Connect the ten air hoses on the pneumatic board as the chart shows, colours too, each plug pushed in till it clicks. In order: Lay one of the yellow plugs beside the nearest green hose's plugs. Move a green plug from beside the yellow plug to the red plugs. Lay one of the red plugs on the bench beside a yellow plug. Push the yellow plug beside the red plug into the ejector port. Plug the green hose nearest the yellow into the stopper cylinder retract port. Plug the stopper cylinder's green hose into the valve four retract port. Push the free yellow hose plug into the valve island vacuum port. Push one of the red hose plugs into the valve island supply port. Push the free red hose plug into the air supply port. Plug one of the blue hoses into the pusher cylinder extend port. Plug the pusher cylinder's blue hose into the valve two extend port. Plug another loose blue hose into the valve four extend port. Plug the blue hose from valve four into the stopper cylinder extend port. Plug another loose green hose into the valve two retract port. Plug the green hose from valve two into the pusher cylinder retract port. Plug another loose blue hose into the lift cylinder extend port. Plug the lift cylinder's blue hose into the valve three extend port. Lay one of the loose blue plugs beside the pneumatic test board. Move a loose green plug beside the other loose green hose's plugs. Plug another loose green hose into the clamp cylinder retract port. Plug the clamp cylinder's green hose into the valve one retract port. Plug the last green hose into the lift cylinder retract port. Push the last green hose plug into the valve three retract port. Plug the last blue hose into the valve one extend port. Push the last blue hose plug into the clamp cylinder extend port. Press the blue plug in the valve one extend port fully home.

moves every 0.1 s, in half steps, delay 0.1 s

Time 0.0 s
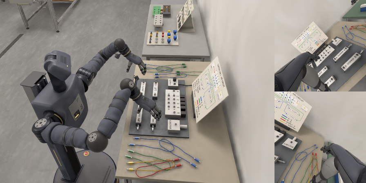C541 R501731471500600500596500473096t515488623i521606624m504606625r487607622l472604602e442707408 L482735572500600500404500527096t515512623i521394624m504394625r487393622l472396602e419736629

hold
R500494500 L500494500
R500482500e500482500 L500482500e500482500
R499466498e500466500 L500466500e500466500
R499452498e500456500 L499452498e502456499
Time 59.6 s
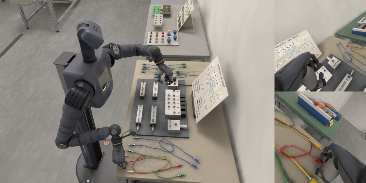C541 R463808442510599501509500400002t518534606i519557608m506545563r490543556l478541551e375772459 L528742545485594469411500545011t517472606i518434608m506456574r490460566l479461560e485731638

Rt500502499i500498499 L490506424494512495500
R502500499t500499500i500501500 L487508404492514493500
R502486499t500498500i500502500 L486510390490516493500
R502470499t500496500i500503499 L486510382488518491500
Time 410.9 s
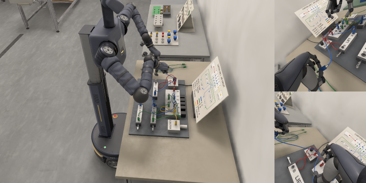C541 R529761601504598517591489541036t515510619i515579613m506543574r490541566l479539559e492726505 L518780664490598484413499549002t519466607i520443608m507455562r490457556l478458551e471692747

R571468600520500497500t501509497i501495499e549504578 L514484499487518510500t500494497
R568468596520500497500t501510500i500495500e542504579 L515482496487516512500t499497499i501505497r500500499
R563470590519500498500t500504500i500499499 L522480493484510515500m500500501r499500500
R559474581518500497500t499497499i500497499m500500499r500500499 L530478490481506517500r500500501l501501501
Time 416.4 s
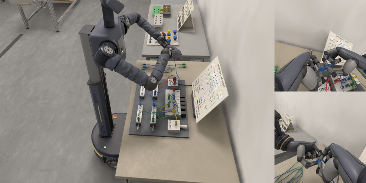C541 R558756646501585552590476537000t517537606i519554607m507544564r490541559l478541553e505732537 L557760647493541409400497506002t517466606i519443608m507455563r490457556l478458551e480712741

Rm500501499
Rt501504498i501497498m500500502r500500501l500499500 L500498500
Rt501499500i500503500m500499507l500500503
Rt500496501i499507500m500498508r500499505l500499504
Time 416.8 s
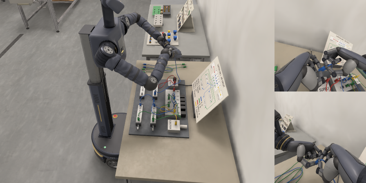C541 R558756646501585552590476537000t517537606i519555607m507544564r490541558l478541553e505732537 L557760647493541409400497506002t517466606i519443608m507455563r490457556l478458551e480712741

Rt500495502i499507501m499500507
Rt500495501i499506501m499501508
Rt500496501i500502500r500500502l500500502
R499496498t500499500m500501505r500500502
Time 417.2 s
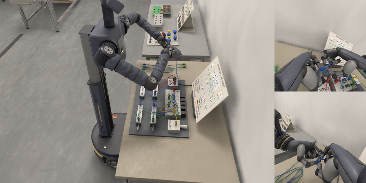C541 R558756646501585552590476537006t518532607i518563608m506543574r490540562l478540556e505732537 L557760648493541409400497506002t517466606i519443608m507455563r490457556l478458551e480711741

R500494497i500499500r500500502
R500496497t500501500r500500503l501499502
Lt502493497i501507495m500500499
Rm500501500 Lt501496498i500505497
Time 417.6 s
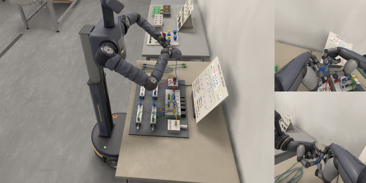C541 R558755646501585552590476537006t518532607i518562608m506544577r490540566l478539559e505732537 L557760647493541409400497506002t518466607i519443608m507455563r490457556l478458551e480711741

Rm500500499 Lt501497499i500504498
Lm500500501r500501501l501500501
hold
Rm500500499 Lm500500502
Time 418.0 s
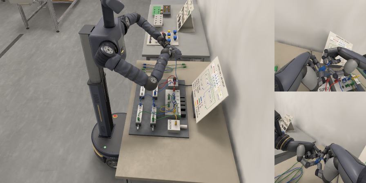C541 R558755646501585552590476537006t518532607i518562608m506544575r490540566l479539559e505732537 L557760647493541409400497506003t518467607i519443608m507455563r490457556l478458551e480711741

hold
R500498500498500501500
R501496504485498504500
R502496509473496508500
R500496507479496506500m500499500
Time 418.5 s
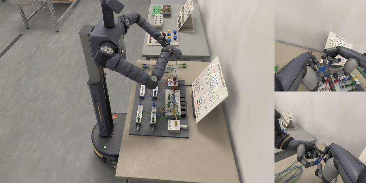C541 R558755646499589546590481540006t518532607i518562608m506544574r490540566l479539559e507730538 L557760647493541409400497506003t518467607i519443608m507455564r490458557l478458552e480711741

hold
R499500498498500501500
R499500498t500503500i500497500
Rt500502499i500498499r500500499
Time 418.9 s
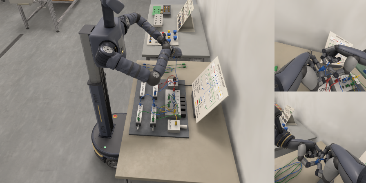C541 R557755646496592540590486542005t518532607i518562608m506543574r490540566l479539559e510726541 L557760647493541409400497506003t518467607i519443608m507455564r490458557l478458552e480711741

Rt500502500i500498500
Rt500501499i500498499m500501500
Rt500501500i500499500
Rt500501499i500498499
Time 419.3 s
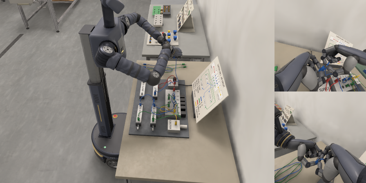C541 R558755647496592540590486542001t518535606i518559607m506543574r490540566l479539559e510726541 L557760648493541409400497506003t518467607i519443608m507455564r490458557l478458552e480711741

R500500500t500500501i500500501 Lt500495498l500501500
R500504503t500501499i500498499
R500506503t500499500i500500501m500500501r500500501
R500506503
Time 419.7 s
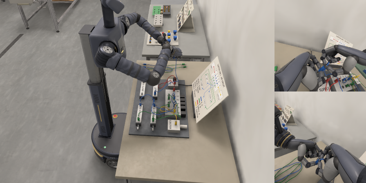C541 R558755647496592540590486542001t518536606i518559608m506544574r490540566l479539559e510726541 L557760647493541409400497506003t518467607i518443608m507455564r490458557l478459552e480711741

Rt500499501
Ri500501500 Lt501494497i501505497m500500499
Rt500503501i500496500 Lt501493497i501506497r500499499l501499500
Rt500504501i500495500 Lt501492496
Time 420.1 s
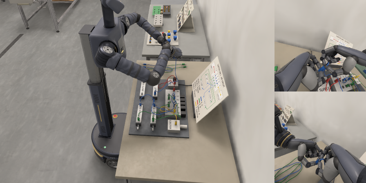C541 R558756647496592540590485542001t518535606i518559608m506544574r490540566l479539559e510726542 L557760648493541409400497506003t517467607i518443608m507455564r490458557l478459552e480711741

Rt500501501i500499500 Lt502491496i502507496m500500499l500499499
Rt501502499i501497498m500500499r500500499 Lt502491495i502508495
Rt501505497i502494496m500500497r500500497l500500498
Rt501507496i502492495m500500497l501500497
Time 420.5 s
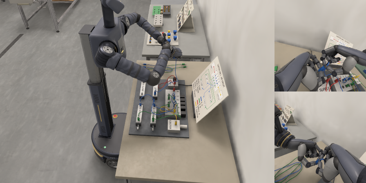C541 R558756647496592540590485542000t518537606i519558609m506544573r490540566l479539559e510726542 L557760648493541409400497506003t518467607i519443608m507455563r490457556l478458551e480711741

Rm500500497r500500497
Rm500500497r500500497l501501497
Rm500500497r500500497
Rm500500497r500500497l500500498
Rm500500497r500500497l500500498
hold
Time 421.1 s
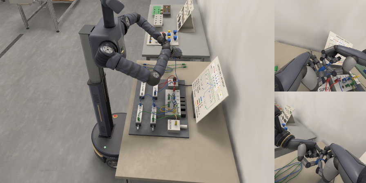C541 R558756647496592540590485542000t518537605i519558608m506544567r491540560l479540554e510726542 L557760648493541409400497506003t518467607i519443607m507455563r490457556l478458551e480711741

Rm500500497r499501498l500501498
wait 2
Rt500506498m500501499r500501499
R500500500t500503499i500496497m500500503r500500502l500500501
R499496498t500498500i499501499m500499507r500500504l500499504
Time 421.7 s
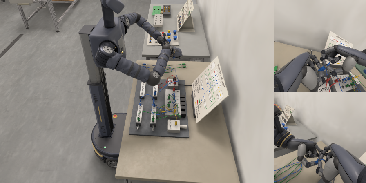C541 R558756647496592540590485542000t518537606i519558608m506544563r490541558l479541552e510726542 L557760648493541409400497506003t518467607i519443607m507455563r490457556l478458551e480711741

R500492497t500495501i499504500m500498508r500499508l500499507
R500494497t500495501i499504500m500500508l500499505 Lt501492496i500507497
Rt500496501m500500504r500500504l500499503 Lt501495497i500504498
Rt500499500m500501504 Lt501496498i500503499
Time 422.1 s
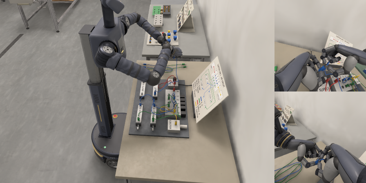C541 R558755646496592540590486542004t518533606i518562608m507543573r490540565l478539559e510726541 L557760647493541409400497506003t518467607i519443608m507455563r490457556l478458551e481711741

Rm499502504 Lm500500501l501501501
Lr500501501
Ri500499500
hold
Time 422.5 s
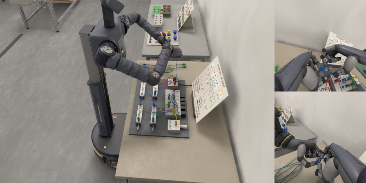C541 R558755646496592540590486542006t518532606i518563608m506544576r490540566l478539559e510726541 L557760647493541409400497506003t519467607i518443608m507455564r490457557l478459552e480711741

R500498500t500496500i500503499m500501500
R500492497
R500486493m500500499
R502482489
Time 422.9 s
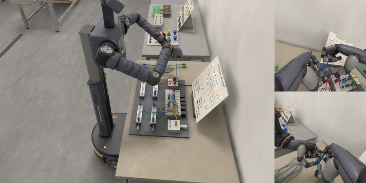C541 R558754646496592540590485542011t518529606i518565607m506545576r490540566l478539559e510725541 L557760648493541409400497506003t519467607i518443608m507455564r490458557l478459552e480711741

R503478485
R503480485m500499499
R503484488
R501490494
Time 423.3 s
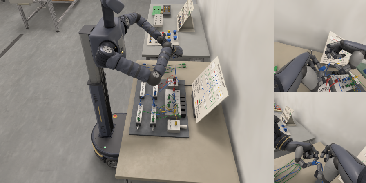C541 R558749643496592540590485542011t518528606i518565607m506544575r490540566l478539559e510723539 L557760647493541409400497506003t519467607i518443608m507455564r490458557l478459552e481711741

R500496497
Re502494496
hold
hold
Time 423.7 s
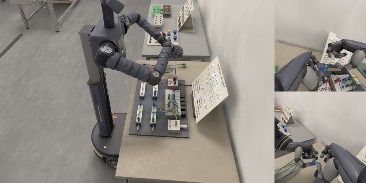C541 R559749643496592540590486542011t518528606i518566607m506544574r490540566l478539559e511722538 L557760647493541409400497506003t519467607i518443608m507455564r490458557l478459552e481711741

R501502502502492496500
R501506504504484492500
R500512507506476491500
R502516509507470490500 Lt499496498i501504498m500500501
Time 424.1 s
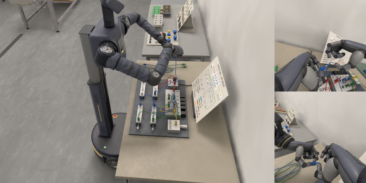C541 R559749643496591541587482547011t518528606i518566607m506544574r490540566l478539559e511722537 L557760647493541409400497506003t519467607i518443608m507455564r490458557l478459552e481711741

R500520510507472490500
R498520511508478491500
R497518510506486495500
R498514504t500504500i500496500
